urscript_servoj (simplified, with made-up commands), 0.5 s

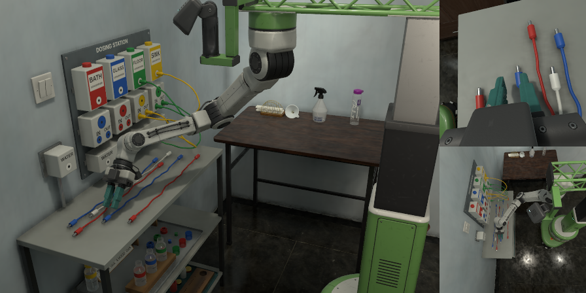R joints 38 48 -95 93 76 -55 -42, 813 242 56, -2 67 -74, 100 1 -2, 23. Torso joints 534. Base. Camera -59 1290 842, 37 -84 -40, -92 -39 -2
servoj([0.6612, 0.8455, -1.6572, 1.6266, 1.3216, -0.9530, -0.7262])
rq_move(192)
set_torso([0.534])
set_base([0.000, 0.000, 0.0000])

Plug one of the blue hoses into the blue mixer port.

servoj([0.6469, 0.8355, -1.6586, 1.6043, 1.3032, -0.9378, -0.7308])
set_base([0.000, 0.000, 0.0002])
